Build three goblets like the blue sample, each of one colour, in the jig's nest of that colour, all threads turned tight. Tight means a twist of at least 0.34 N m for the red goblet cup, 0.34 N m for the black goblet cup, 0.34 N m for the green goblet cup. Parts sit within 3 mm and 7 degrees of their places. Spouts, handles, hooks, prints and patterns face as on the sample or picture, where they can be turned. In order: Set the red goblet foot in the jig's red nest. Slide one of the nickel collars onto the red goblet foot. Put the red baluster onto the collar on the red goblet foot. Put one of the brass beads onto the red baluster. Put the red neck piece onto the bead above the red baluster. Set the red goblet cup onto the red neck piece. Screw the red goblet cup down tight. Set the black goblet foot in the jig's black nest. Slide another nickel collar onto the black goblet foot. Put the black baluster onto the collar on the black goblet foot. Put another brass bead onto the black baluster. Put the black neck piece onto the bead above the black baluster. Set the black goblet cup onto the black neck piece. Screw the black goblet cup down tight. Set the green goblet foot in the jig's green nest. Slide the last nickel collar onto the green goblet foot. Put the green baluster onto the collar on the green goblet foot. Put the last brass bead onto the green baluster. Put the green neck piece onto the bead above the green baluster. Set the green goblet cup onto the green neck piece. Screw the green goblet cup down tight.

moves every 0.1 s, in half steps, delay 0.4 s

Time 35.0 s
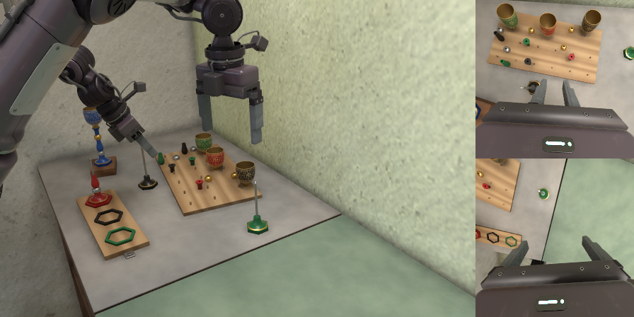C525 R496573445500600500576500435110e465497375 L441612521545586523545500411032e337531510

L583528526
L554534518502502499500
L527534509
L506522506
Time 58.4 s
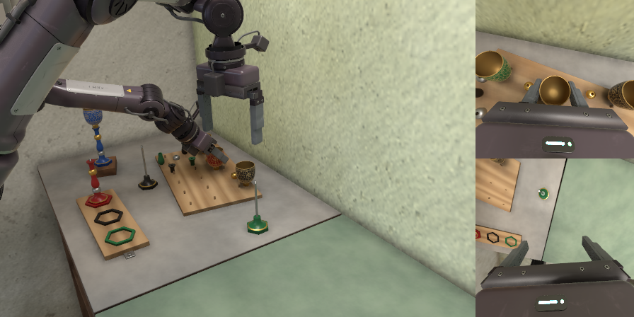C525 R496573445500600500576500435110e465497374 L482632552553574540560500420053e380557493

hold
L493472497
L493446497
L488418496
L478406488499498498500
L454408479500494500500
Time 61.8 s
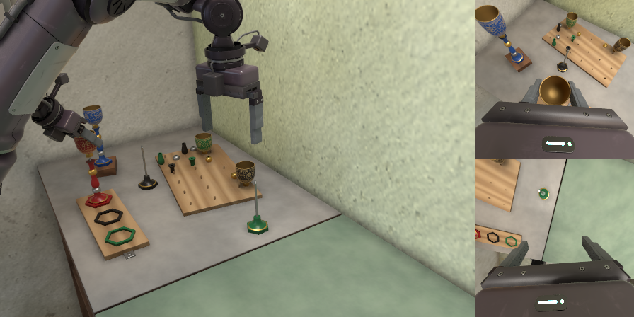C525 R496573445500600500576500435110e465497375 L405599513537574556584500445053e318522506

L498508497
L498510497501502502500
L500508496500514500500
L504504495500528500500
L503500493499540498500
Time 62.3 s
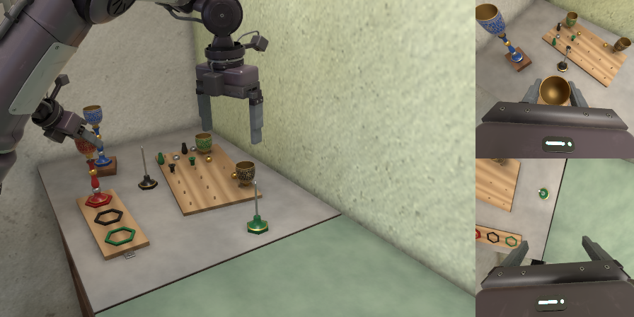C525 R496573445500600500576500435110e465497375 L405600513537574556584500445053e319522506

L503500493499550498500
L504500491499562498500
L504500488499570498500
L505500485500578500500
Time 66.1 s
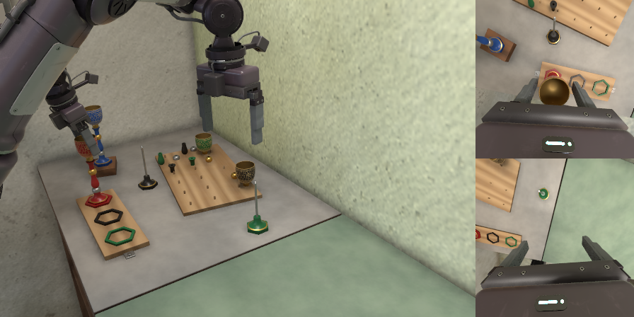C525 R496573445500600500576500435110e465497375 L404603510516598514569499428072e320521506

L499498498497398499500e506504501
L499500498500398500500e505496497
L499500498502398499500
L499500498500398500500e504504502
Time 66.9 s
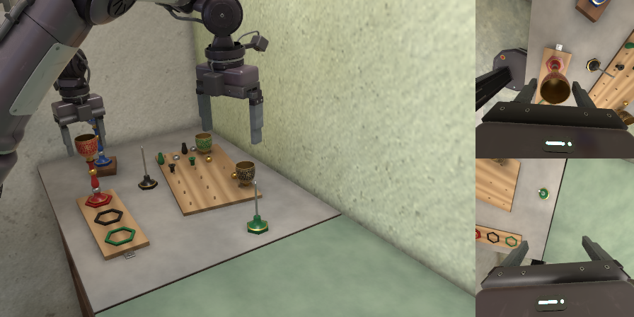C525 R496573445500600500576500435110e465497375 L403603509500600500572500569072e330516504

L499498498500398500500
L499498498500398500500
L497500499500398500500e506502501
L499500498500412500500e506488494
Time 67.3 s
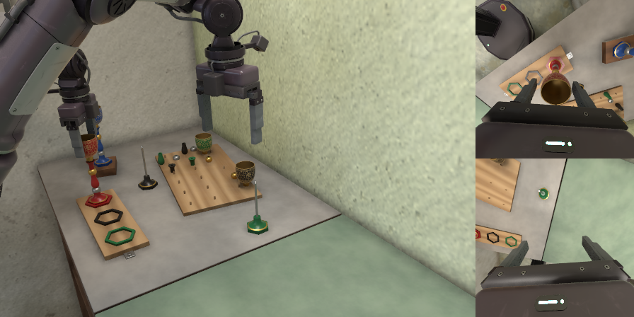C525 R496573445500600500576500435110e465497375 L403603509500600500502500600072e330515504

L501498497500432500500
L499498498500458500500
L497500499
hold
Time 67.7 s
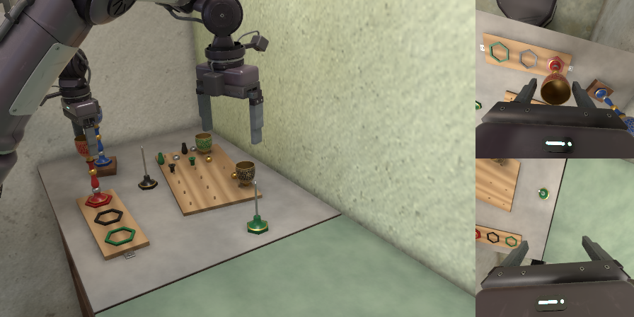C525 R496573445500600500576500435110e465497375 L403603509500600500431500572072e330516504

hold
L498498497502500499476
hold
L499498498
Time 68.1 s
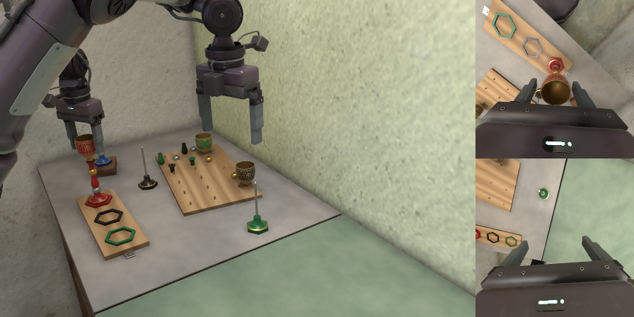C525 R496573445500600500576500435110e465497375 L403603509499600500411500545072e331516504

hold
hold
hold
hold
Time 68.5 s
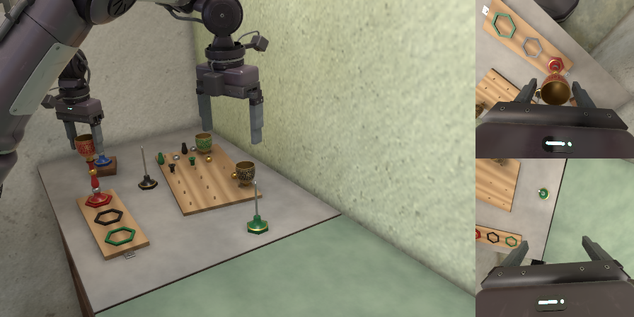C525 R496573445500600500576500435110e465497375 L403603509500600501411500545072e330516504

hold
L499500498500502500500
L499500498500526500500
L499500498500558500500
L499500498500582500500e509484492
L499500498500598500500
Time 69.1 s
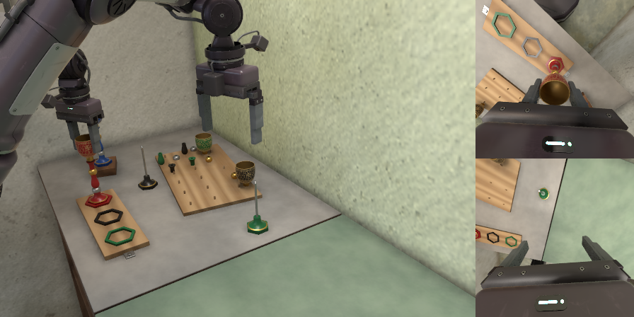C525 R496573445500600500576500435110e465497375 L403603509500600501411500545052e330516504

L499500498500604500500
L498500497500606500500e509482487
L499500498500606500500
L499500498500608500500
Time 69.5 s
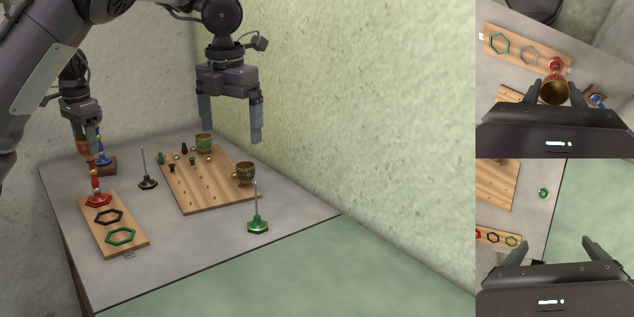C525 R496573445500600500576500435110e465497375 L403603509500600500435500576052e330514503

L499500498500608500500e507500500
L499500498500606500500
L499500498500606500500e505506504
L499500498502606499500
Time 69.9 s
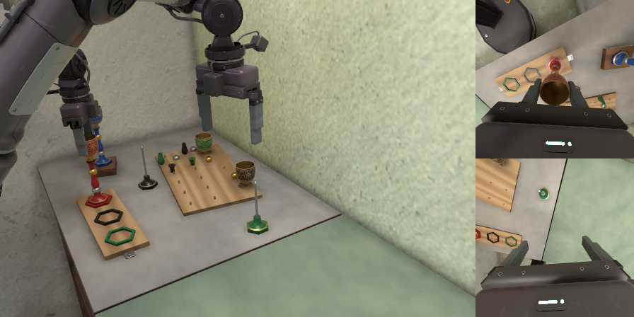C525 R496573445500600500576500435110e465497375 L403603509500600500510500600052e331510501

L499500498502606499500e504504502
L499500498502606499500
L500500500499606498500
L502500499499608498500e502506503
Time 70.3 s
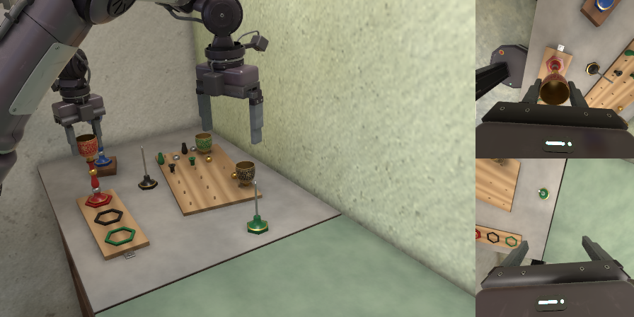C525 R496573445500600500576500435110e465497375 L403603509499600500580501561052e331510500

L501500497501608497500
L501500497501606497500e499506503
L501500497499606498500
L498500497497606499500e502504503
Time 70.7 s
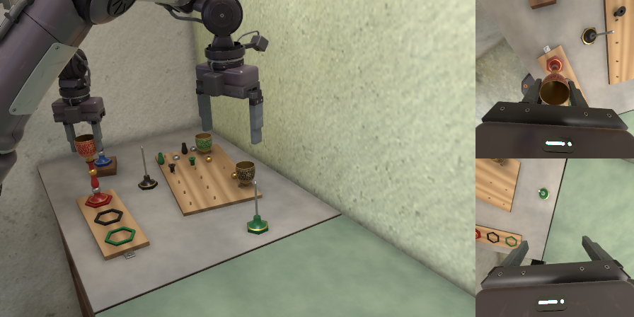C525 R496573445500600500576500435110e465497375 L402603509499600500599501484052e332509500

L498500497497606499500e500508507
L498500497497608499500
L500498496499608498500e504506502
L500498496500606500500
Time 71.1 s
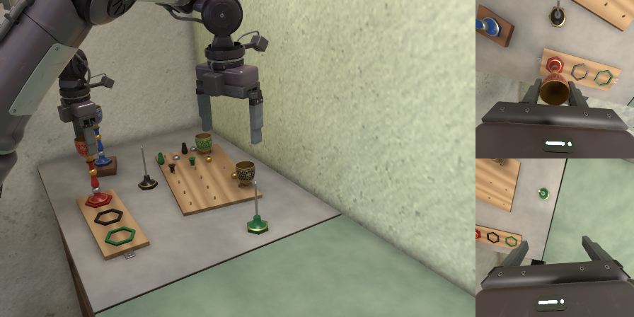C525 R496573445500600500576500435110e465497375 L403603509499600501555501417052e332509500

L498500497498606501500e507506503
L497500499498606501500
L497500499500606500500
L499500498500606500500
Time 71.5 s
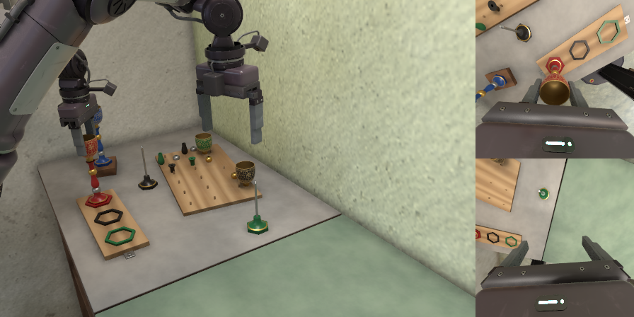C525 R496573445500600500576500435110e465497375 L403603509500600501476501403052e331510500

L499498498501592502500
L499498498500572500500
L499500498500544500500
hold
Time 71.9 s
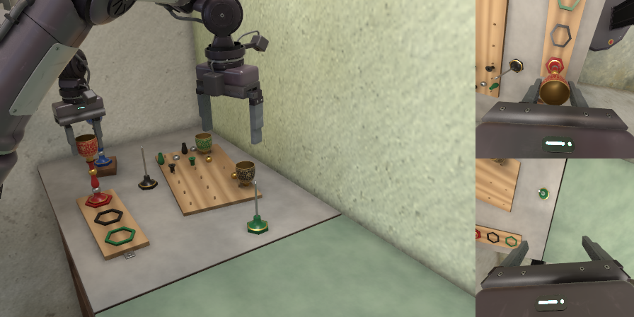C525 R496573445500600500576500435110e465497375 L403603509500600500413500451052e331509500

L499500498502502499500
hold
L499500498500500500510
hold
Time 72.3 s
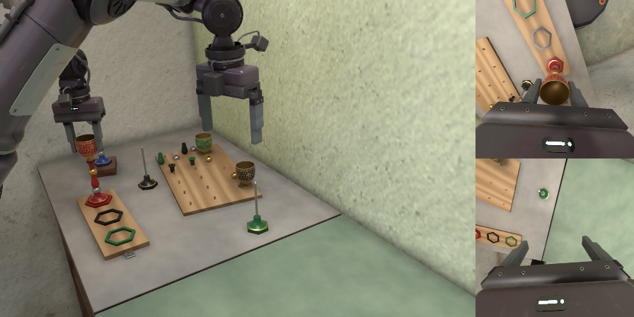C525 R496573445500600500576500435110e465497375 L403603509500600500400500503052e332506498

hold
hold
hold
hold
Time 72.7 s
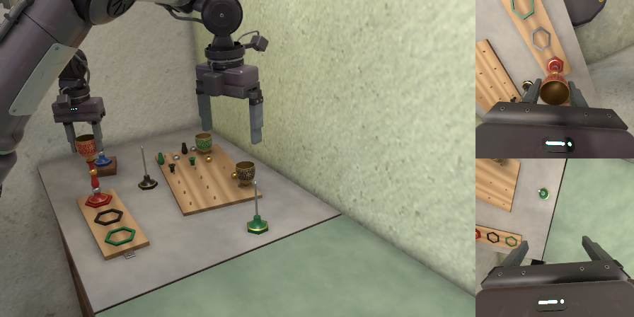C525 R496573445500600500576500435110e465497375 L403603509500600500400500504052e332506498

L499498498500498500500
L499498498500474500500
L497498499500444500500
L497498499502418499500
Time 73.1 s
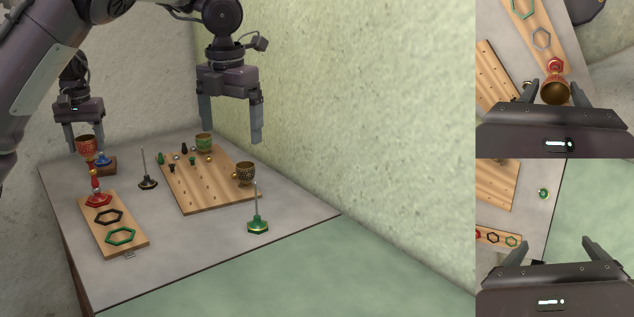C525 R496573445500600500576500435110e465497375 L403603509500600500400500504062e332506498

L499498498502402499500
L499500498499396498500
L497500499499394498500e501520513
L497498499500392500500
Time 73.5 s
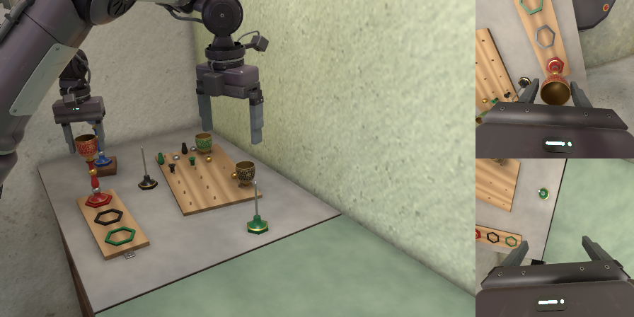C525 R496573445500600500576500435110e465497375 L403603509500600500401500483062e332508499

L499498498500392500500
L498500497500394500500e505516508
L499498498500394500500
L499498498500394500500e506502501
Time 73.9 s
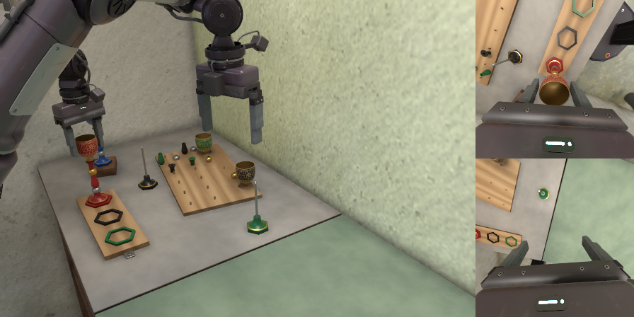C525 R496573445500600500576500435110e465497375 L403603509500600500442500419062e331512502

L498500497500394500500e506496498
L498498497500394500500
L499498498500392500500e506498498
L497500499500392500500
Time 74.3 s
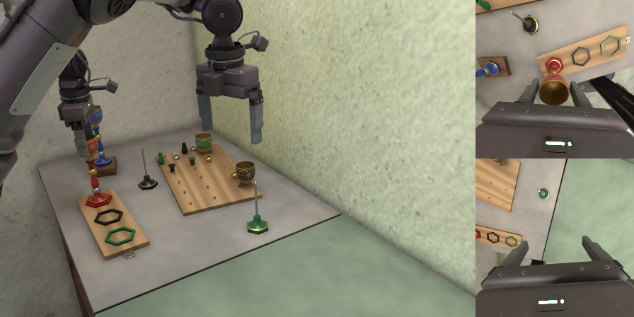C525 R496573445500600500576500435110e465497375 L403603509500600500520500402062e330516504

L499498498500394500500e504506502
L499498498500394500500e506496498
L497498499500392500500
L497500499500392500500e506502501
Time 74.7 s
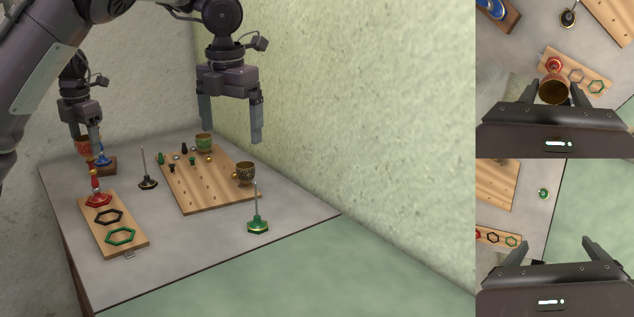C525 R496573445500600500576500435110e465497375 L403603509500600500585500448062e330515504

L498500497500394500500e507494496
L498498497500394500500
L499498498500394500500e506504501
L497500499500394500500e508494497
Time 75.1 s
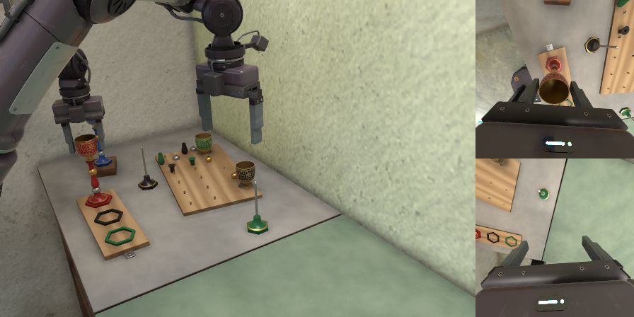C525 R496573445500600500576500435110e465496375 L403603509500600500596500527062e330516504

L499498498500394500500
L499498498500392500500e506498498
L497500499500392500500e507496496
L499498498500394500500
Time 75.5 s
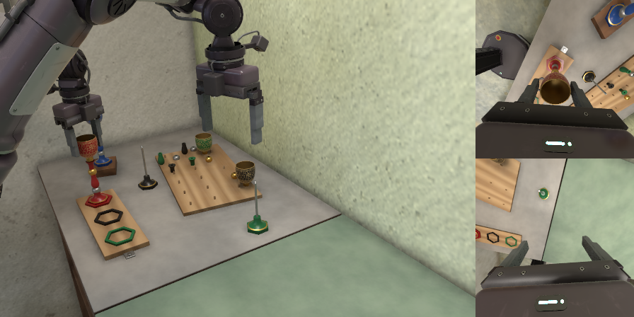C525 R496573445500600500576500435110e465497375 L403603509500600500555500584062e330516504

L499498498500396500500
L497500499500408500500e503512508
L497500499500426500500e503500501
L498498497500456500500
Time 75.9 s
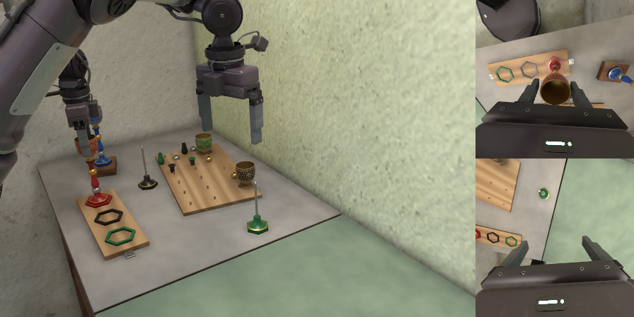C525 R496573445500600500576500435110e465497375 L403603509500600500466500594062e330515503

hold
hold
hold
L499500498500500500485
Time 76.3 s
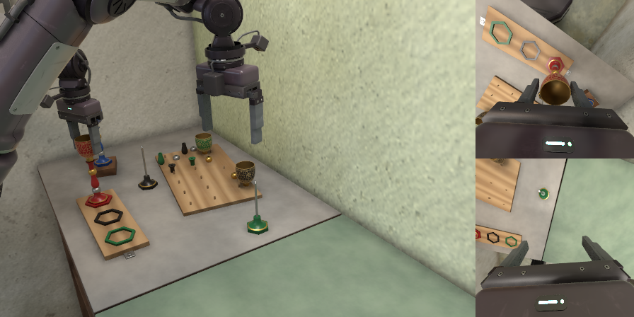C525 R496573445500600500576500435110e465497375 L403603509500600500414500551062e330517505

hold
L499498498
hold
hold
hold
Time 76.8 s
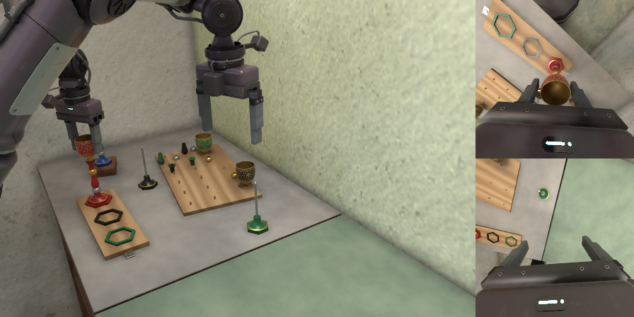C525 R496573445500600500576500435110e465497375 L403603509500600500411500545062e330517505

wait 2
L499498498502512499500
L499498498502542499500e504490495
L499498498500570500500
L499498498500590500500
L499498498500602500500e508482490
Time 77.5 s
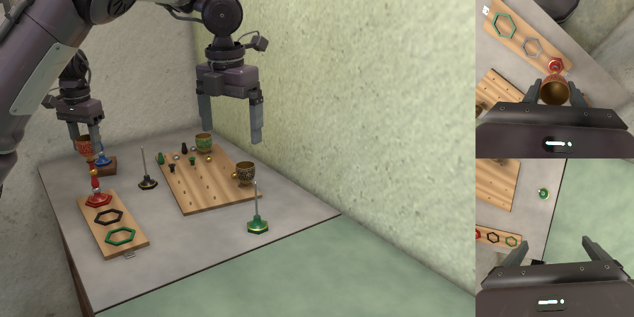C525 R496573445500600500576500435110e465497375 L403603509499600500410500545052e330517505

L499498498500608500500
L498498497500608500500
L498498497500606500500e509482487
L499498498500606500500
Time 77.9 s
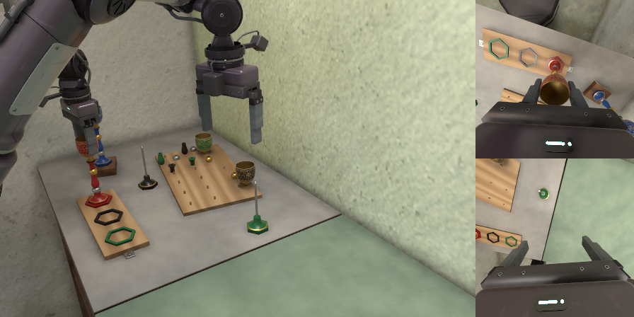C525 R496573445500600500576500435110e465497375 L403603509500600500434500575052e330515504

L499498498500608500500e508496497
L499498498502608499500
L499498498502606499500e504500500
L500498500502608499500
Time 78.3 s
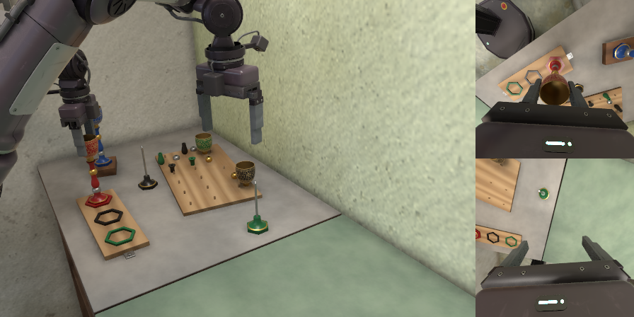C525 R496573445500600500576500435110e465497375 L403603509500600500520500598052e331511501

L500498500502608499500e503500501
L500498500501608497500e500510507
L499498498499608498500
L501498497499606498500e501504502
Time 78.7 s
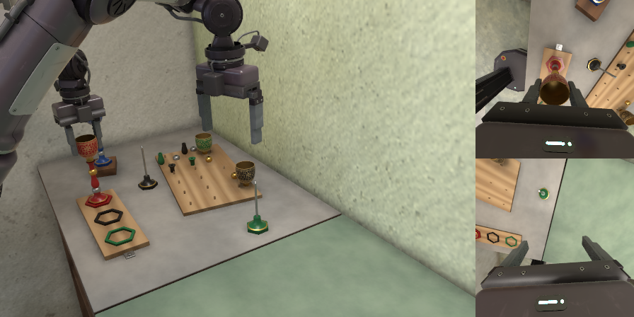C525 R496573445500600500576500435110e465497375 L403603509499600500585501552052e332510500

L501498497499606498500
L501498497499608498500e499504503
L500498496499608498500
L498498497499608498500e501502502
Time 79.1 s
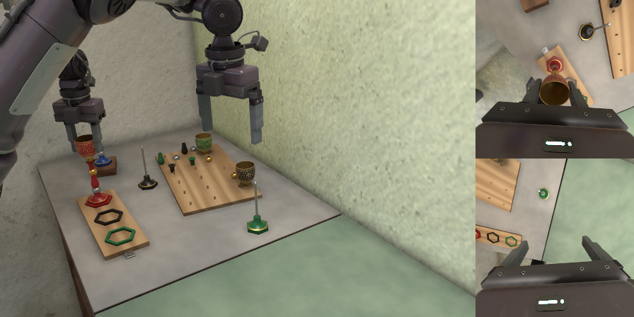C525 R496573445500600500576500435110e465497375 L403603509499600500596501472052e332510500

L498498497497608499500e502508506
L498498497497606499500
L498498497498606501500e504504502
L498498497500608500500
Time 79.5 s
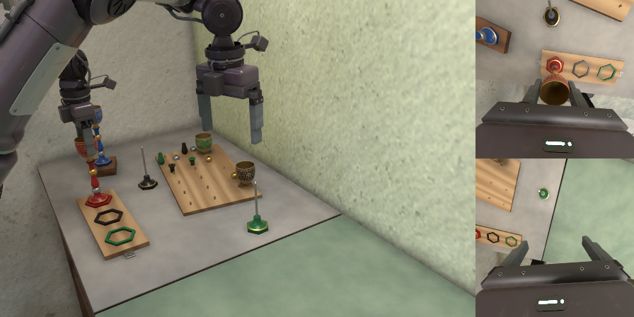C525 R496573445500600500576500435110e465497375 L403603509499600501554501416052e332509500

L498498497500608500500
L498498497500606500500e508504502
L499498498501606502500
L499498498500600500500
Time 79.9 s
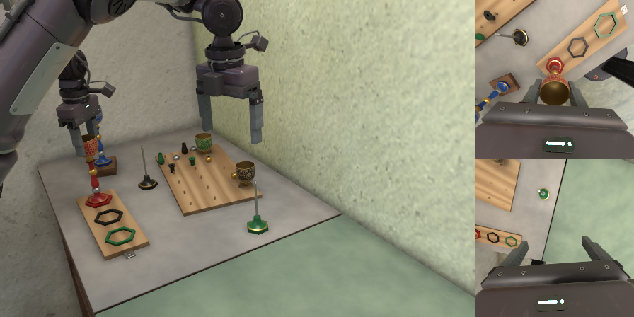C525 R496573445500600500576500435110e465497375 L403603509500600501465501406052e331510500

L499498498500584500500
L499498498500560500500
L499498498500530500500
hold
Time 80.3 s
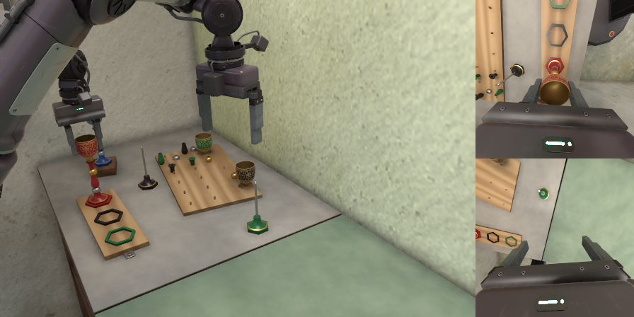C525 R496573445500600500576500435110e465497375 L403603509500600500408500462052e331510500

hold
L499498498500500500510
hold
hold
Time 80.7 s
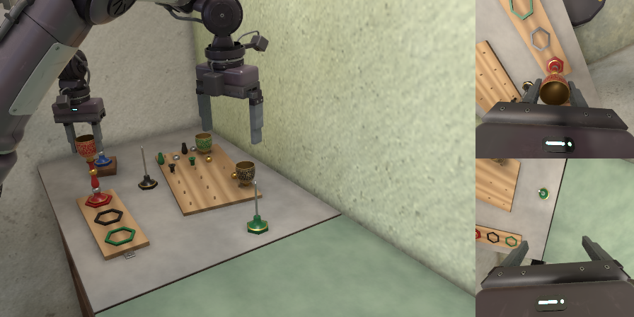C525 R496573445500600500576500435110e465497375 L403603509500600500400500507052e332508499

hold
L497498499502498499500
L497498499502474499500
L499498498500442500500
L499500498500418500500
